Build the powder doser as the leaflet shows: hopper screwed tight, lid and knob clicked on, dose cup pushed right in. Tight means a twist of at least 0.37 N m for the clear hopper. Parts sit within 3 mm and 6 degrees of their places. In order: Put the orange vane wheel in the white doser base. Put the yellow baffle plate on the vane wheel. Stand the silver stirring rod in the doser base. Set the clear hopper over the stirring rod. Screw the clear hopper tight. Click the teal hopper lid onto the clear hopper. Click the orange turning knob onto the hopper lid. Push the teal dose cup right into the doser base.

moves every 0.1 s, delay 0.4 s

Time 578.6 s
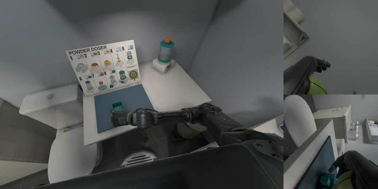C553 R466637311476571566406500465022t515521625i515572625m506543574r490541566l479539560e575606298 L351518279538482591589533469096t515512623i521394624m504394625r487393622l472396602e386604214 E490553

Rt500505500i500495500
R501499500t499505500i500495500
Rt499505500i500494500
Rt500505500i501494500
hold
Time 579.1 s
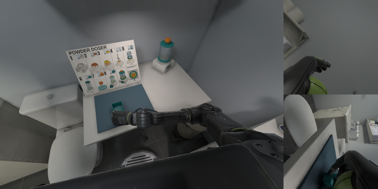C553 R466639312475571566406500465011t515528625i516564626m506543574r490541566l479539560e575607298 L351518279538482591589533469096t515512623i521394624m504394625r487393622l472396602e386604214 E490553

Rt501507498i501493498l500501499
Rt501513495i502487495m500500497r500500497l500501498
Rt502518493i503483492l501500497
Ri503484493m500500497r500500497l501500497
Rt502519494i503483493m500500497r500500497
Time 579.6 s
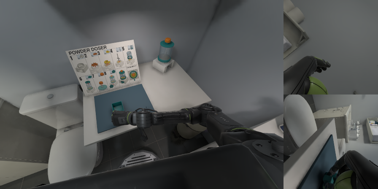C553 R466639312475571566406500465003t515533625i516559626m506543574r490541566l479539560e575607298 L351518279538482591589533469096t515512623i521394624m504394625r487393622l472396602e386604214 E490553

Rm500500497r500500497l501500498
Rm500500497r500500497l500500498
hold
R501498500m500500497r500501497l500500498
R501488500
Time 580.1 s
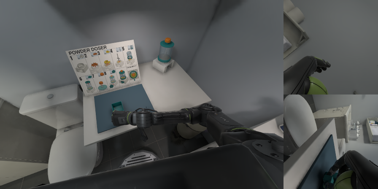C553 R466639312475571566406500465001t515534624i517557625m506543570r490541562l479539556e575607298 L351518279538482591589533469096t515512623i521394624m504394625r487393622l472396602e386604214 E490553

R503476500
R512467505500499500500m500501497r499501498l500501499
R524466511500498500500
R539472519501496501500
R552480523501494501500m500501499r500501499l500501499
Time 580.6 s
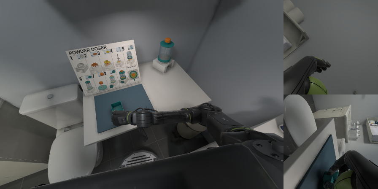C553 R466637312475571566406500465001t515534624i518558626m506544566r490541558l479539553e575606298 L351518279538482591589533469096t515512623i521394624m504394625r487393622l472396602e386604214 E490553

R560484521501494500500
R563486514501494500500
R563487503500494500500
R562488494500494500500t504518494l500501500
R556490488500494500500
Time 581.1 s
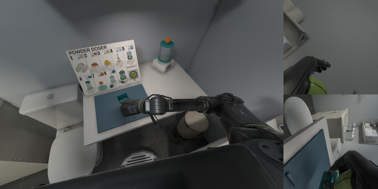C553 R481622319471570565409500460002t515535624i518558626m506545563r490542556l478540552e592590302 L351518279539482591589533469096t515512623i521394624m504394625r487393622l472396602e386604214 E490553

R550493486500495500500
R539500487501496501500
R530507490
R518515494500498500500
R508519497
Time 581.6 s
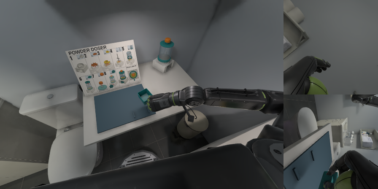C553 R513616320464569562414500450002t516534624i518558626m506545562r490543556l478542551e621564284 L351518279538482591589534469096t515512623i521394624m504394625r487393622l472396602e386604214 E490553

R502514499
hold
hold
hold
B502500500
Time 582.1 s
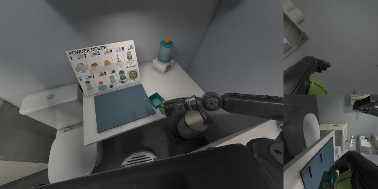C553 R526620316461568562416500446002t516534624i518558626m506545562r490543556l478542551e627558271 L351518279538482591589534469096t515512623i521394624m504394625r487393622l472396602e386604214 E490553

B508499500
R500500501 B519498500
B531496500
B542495499
B549494499
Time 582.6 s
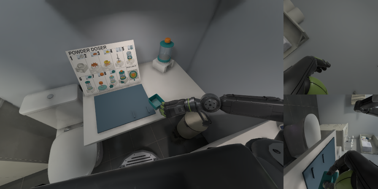C553 R526622316461568561416500446002t516534624i518558626m506545562r490543556l478542551e627558272 L351518279538482591589534469096t515512623i521394624m504394625r487393622l472396602e386604214 E490553

B555493499
Rt504518494 B559493500
B560493500
B557493499
B553493499
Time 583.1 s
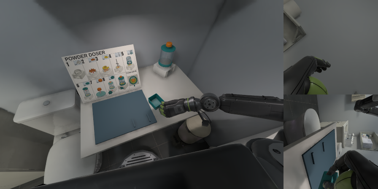C553 R526622317461568561416500446002t516534624i518558626m506545562r490543556l478542551e627559273 L350518280538483591589533469096t515512623i521394624m504394625r487393622l472396602e386603215 E490553

B548494499
R501499498500500500500 B540495500
B530496500
B519498500
hold
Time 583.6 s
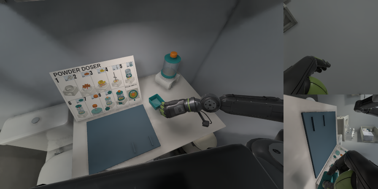C553 R526622316461569561416500446002t517534624i518558626m506545562r490543556l478542551e627558271 L351518279538483591589533469096t515512623i521394624m504394625r487393622l472396602e386603213 E490553

hold
hold
hold
hold
hold
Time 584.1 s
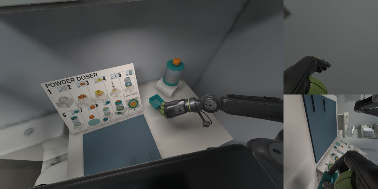C554 R526622315461569561416500446002t517534624i518558626m506545562r490543556l478542551e627558269 L351518278539483591589534469096t515512623i521394624m504394625r487393622l472396602e386603212 E490553

hold
hold
hold
hold
hold
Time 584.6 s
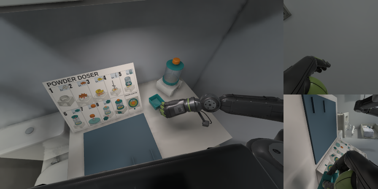C553 R526622316461569561416500446002t517534624i518558626m506545562r490543556l478542551e627558271 L351518279538482591589534469096t515512623i521394624m504394625r487393622l472396602e386604214 E490553

Re499504498
hold
Re500506496
hold
Re500505497
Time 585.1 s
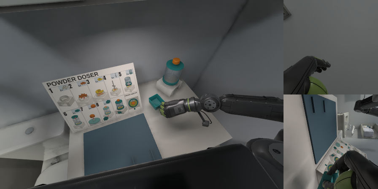C553 R526622316461569561416500446002t517534624i518558626m506545562r490543556l478542551e627558272 L351518279538482591589534469096t515512623i521394624m504394625r487393622l472396602e386604214 E490553

hold
Re500507496
hold
Re500508495
hold
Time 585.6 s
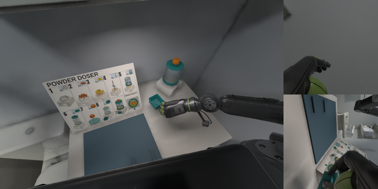C553 R526622316461569561416500446002t517534624i518558626m506545562r490543556l478542551e627561270 L351518279538482591589534469096t515512623i521394624m504394625r487393622l472396602e386604214 E490553

Re500508495
Re500510494
R500500499e499513493
Re499513493
Re498513493
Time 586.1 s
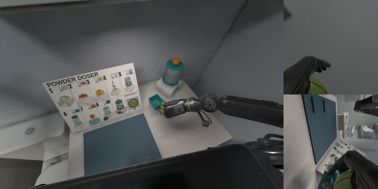C553 R526622316461569561416500446002t517534624i518558626m506545562r490543556l478542551e627564268 L351518279538482591589534469096t515512623i521394624m504394625r487393622l472396602e386604214 E490553

hold
hold
hold
R511501501498495502500e503495495
R521503501496491505500
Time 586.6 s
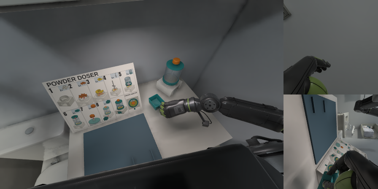C553 R526622316461569561416500446002t517534624i518558626m506545562r490543556l478542551e627571264 L351518279538482591589534469096t515512623i521394624m504394625r487393622l472396602e386603214 E490553

R532505502494487508500e504493490
R541506505493483511500e500508490
R551506508493480513500
R559507512493480512500
R560508519496485508500e486535509
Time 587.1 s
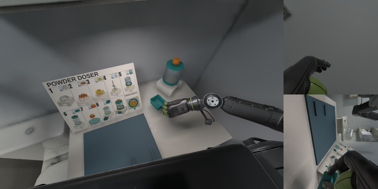C553 R531623316455569556420496441002t517534624i518558626m506545562r490543556l478542551e628569262 L351518279538482591589534469096t515512623i521394624m504394625r487393622l472396602e386604214 E490553

R555510526501493501500e487527513
R548510531506502494500e494509511
R539509533510509489500
R531508532511511488500
R523507527509510489500
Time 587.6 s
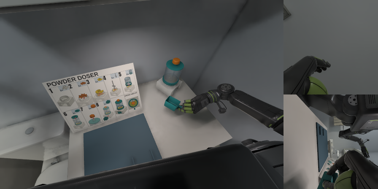C553 R557626321428562530445475421002t517534624i518558626m506545562r490543556l478542551e625580261 L351518279539482591589534469096t515512623i521394624m504394625r487393622l472396602e386604214 E490553

R515508521506508492500
R506510516504505495500
R500509510
R499503504501501499500
hold
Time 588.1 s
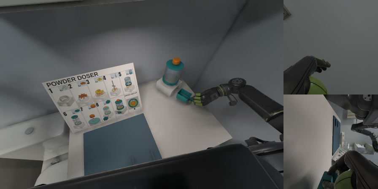C553 R577631338442566548433496426002t517534624i518558626m506545562r490543556l478542551e623581264 L351518279538482591589534469096t515512623i521394624m504394625r487393622l472396602e386604214 E490553

hold
hold
hold
hold
hold
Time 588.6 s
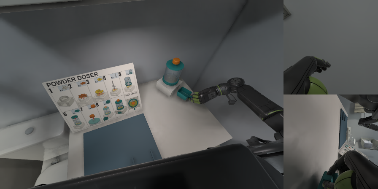C553 R579635343448567553430502429002t517534624i518558626m506545562r490543556l478542551e622583265 L351518279538482591589534469096t515512623i521394624m504394625r487393622l472396602e386604214 E490553

hold
R499500500
R498501502
R498502503
R498503504
R497503503500499500500
R497503503
R498503504
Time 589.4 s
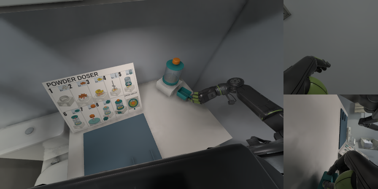C553 R578635343448567553430502429002t517534624i518558626m506545562r490543556l478542551e622584266 L351518279538482591589534469096t515512623i521394624m504394625r487393622l472396602e386604214 E490553

R498503504501500501500
R497502503
R497502503500499500500
R497501504
R497500504
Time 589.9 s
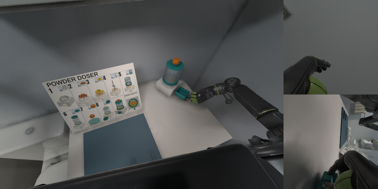C553 R577637345447567553430501428002t517534624i518558626m506545562r490543556l478542551e620587268 L351518279538482591589534469096t515512623i521394624m504394625r487393622l472396602e386604214 E490553

R497500503
R496500503
R496500504
R496499504
R496499504
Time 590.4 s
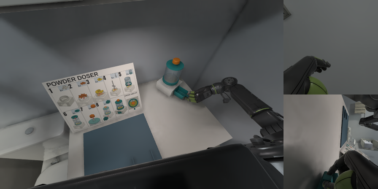C553 R575638347446566552431501428002t517534624i518558626m506545562r490543556l478542551e618589270 L351518279538482591589534469096t515512623i521394624m504394625r487393622l472396602e386604214 E490553

R496499504
R496499503
R496499503
R496499504
R496499504
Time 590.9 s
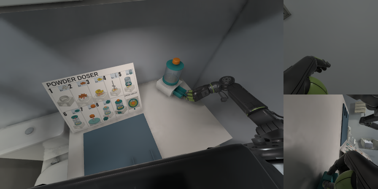C553 R573638350446566552431501428002t517534624i518558626m506545562r490543556l478542551e616590272 L351518279538482591589534469096t515512623i521394624m504394625r487393622l472396602e386604214 E490553

R496498503
R497498503
R497499504
R496500504
R496499503
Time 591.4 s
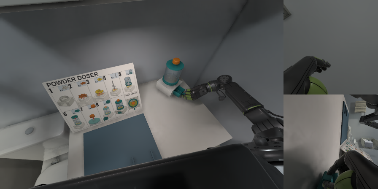C553 R571638352446566552431501428002t517534624i518558626m506545562r490543556l478542551e615591274 L351518279538482591589534469096t515512623i521394624m504394625r487393622l472396602e386604214 E490553

R496498503
R496499504
R496499504
R496499503
R497499503
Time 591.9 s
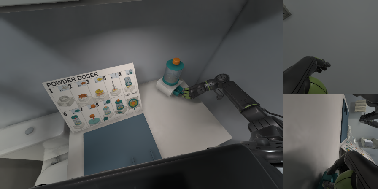C553 R568638354446566552431501428002t517534624i518558626m506545562r490543556l478542551e613592276 L351518279538482591589534469096t515512623i521394624m504394625r487393622l472396602e386603214 E490553

R497499503
R496499503
R496499504
R496499504
R496499503
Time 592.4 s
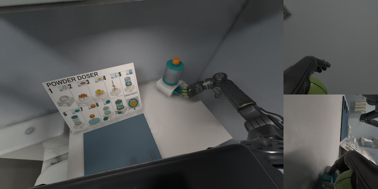C553 R566638356446566552431501428002t517534624i518558626m506545562r490543556l478542551e611593278 L351518279538482591589534469096t515512623i521394624m504394625r487393622l472396602e386603214 E490553

R496499503
R497499504
R497499504
R496499503
R496499503
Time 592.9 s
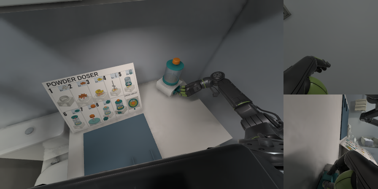C553 R564638358446566552431501428002t517534624i518558626m506545562r490543556l478542551e610594280 L351518279538482591589534469096t515512623i521394624m504394625r487393622l472396602e386603214 E490553

R496499503
R497499503
R500499499
hold
hold
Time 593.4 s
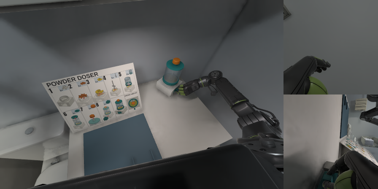C553 R562638361446566552431501428002t517534624i518558626m506545562r490543556l478542551e608594282 L351518279538482591589534469096t515512623i521394624m504394625r487393622l472396602e386603214 E490553

R501499500
hold
hold
R500501499t501516494i501484494
R500502499t501507498i500493498
